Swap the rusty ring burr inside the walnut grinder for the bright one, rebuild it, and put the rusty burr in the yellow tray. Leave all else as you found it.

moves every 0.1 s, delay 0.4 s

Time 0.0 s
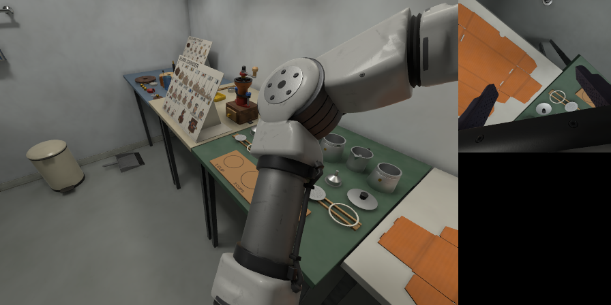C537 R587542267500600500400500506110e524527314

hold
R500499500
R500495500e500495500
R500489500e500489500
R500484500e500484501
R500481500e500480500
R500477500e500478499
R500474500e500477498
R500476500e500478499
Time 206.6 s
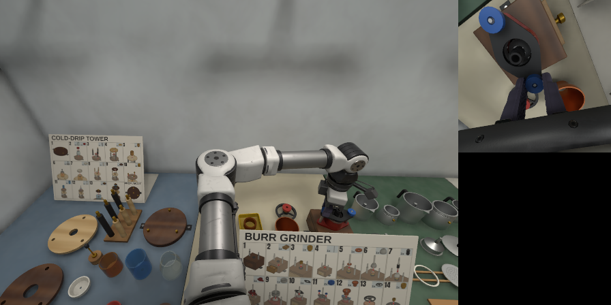C537 R581641353501600500448500415023e493578335

R498502501501554501500
R498502501500554501500
R499502501500554501500
R499502501501554501500
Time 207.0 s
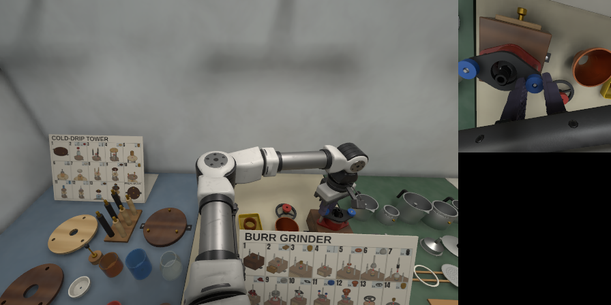C537 R581641353501600500402501479023e493580335

R499502501501554501500
R499502501501551501510
R499502501500532501508
R499502501500512501500
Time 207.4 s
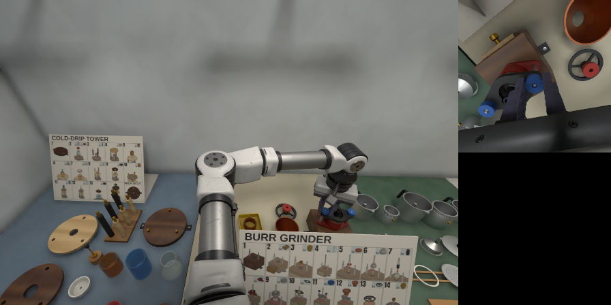C537 R581642353501600499417501555023e493579335

hold
hold
hold
hold
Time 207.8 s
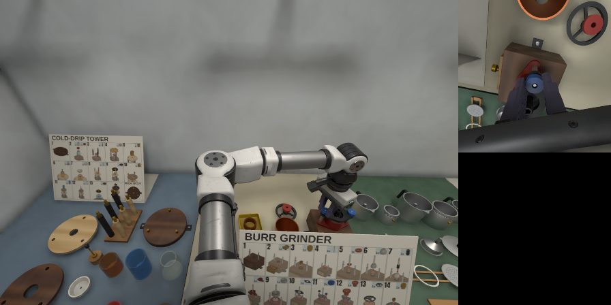C537 R581642354501600499461501592023e493579335

hold
R500500500500477500500
R500500500500453500500e500502500
R500500500500445500500
R500500500500445500500
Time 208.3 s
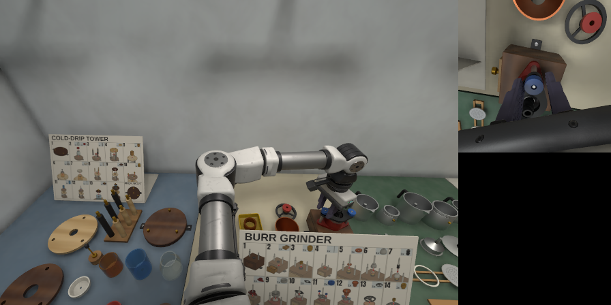C537 R580642354500600500462500592031e493579335

R500499500500445500500
R500500500500444499500
R500500500500444499500e499501500
R500500500500444500500
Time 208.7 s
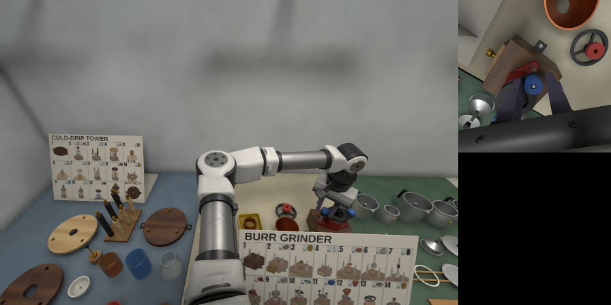C537 R580642354500600500414500550031e493579335

R500500500500445500500
R500500500500445500500
R500500500500444499500e499502500
R500500500500444499500
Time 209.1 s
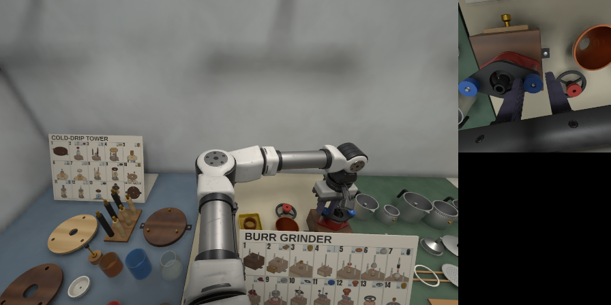C537 R581642354500600500405500469031e493579335

R500500500500445500500
R500500500500445500500
R500500500500444500500
R500500500500444500500e500501500
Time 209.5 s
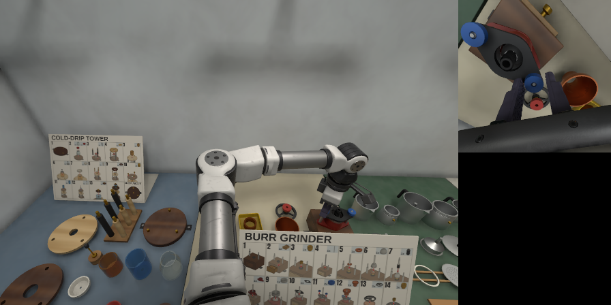C537 R581642354500600500459500409031e493579335

R500500500500445499500
R500500500501445499500
R500500500500444500500
R501499500500444500500
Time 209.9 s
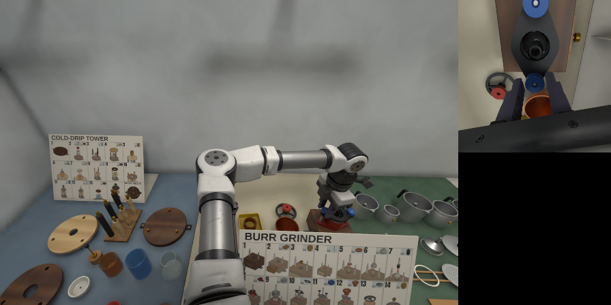C537 R580642354500600499540500408031e493578335

R500499500500445500500
R500500500500445499500e499502500
R500500500500444499500
R500500500500444500500
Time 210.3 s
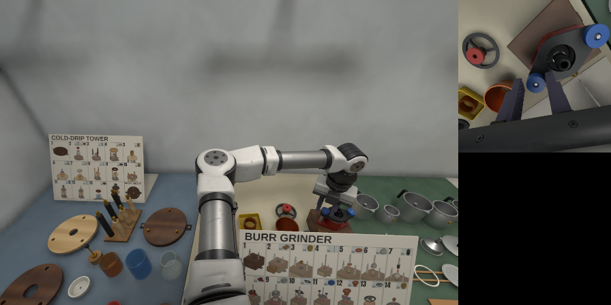C537 R581642354500600500595500468031e493578335

R500500500500445500500
R500500500500449500500
R500500500500468500500
R500500500500488500500
